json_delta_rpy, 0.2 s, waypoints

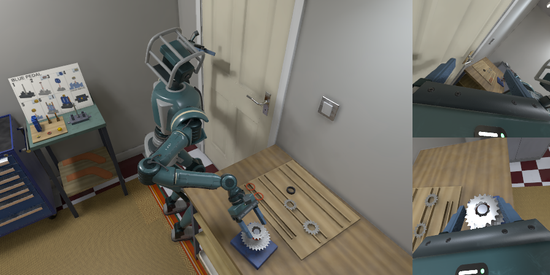R 188 -692 136, 34 -68 -65, -89 -46 1, 73. L 286 310 409, 60 -80 -7, -71 -57 42, 110. Base. Camera -132 -1157 1063, 20 73 -66, 96 -27 -1

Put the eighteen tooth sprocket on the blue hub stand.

{"right": {"position": {"x": 1.1, "y": -1.8, "z": -4.9}, "rotation": {"roll": 0.5, "pitch": 0.4, "yaw": 0.0}, "grip": 0.61}, "base": {"forward": -0.1, "left": 0.0, "turn_left": 0.0}}
